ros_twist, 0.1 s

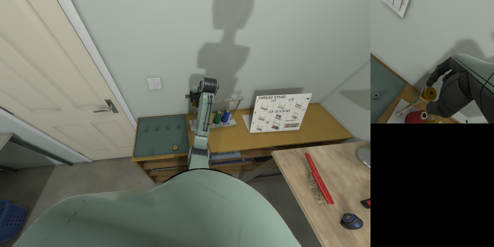R 670 217 282, 2 2 -100, 82 58 3, 17, tips 8 31 149, 31 82 150, 8 53 84, -13 50 74. Base. Head 24 54. Camera 97 30 865, 54 24 -81, 41 -91 0

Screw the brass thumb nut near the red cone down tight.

twist: {linear: {x: 0.000, y: 0.000, z: 0.000}, angular: {x: 0.00, y: 0.00, z: 0.00}}
gripper: {position: 0.004}
thumb: {thumb_x: 0.011, thumb_y: 0.025, thumb_z: -0.004}
index: {index_x: -0.003, index_y: -0.021, index_z: -0.004}
middle: {middle_x: 0.000, middle_y: 0.000, middle_z: 0.000}
ring: {ring_x: 0.000, ring_y: 0.000, ring_z: 0.000}
cmd_vel: {linear: {x: 0.000, y: 0.000}, angular: {z: 0.00}}
head: {pan: 0.00, tilt: 0.00}
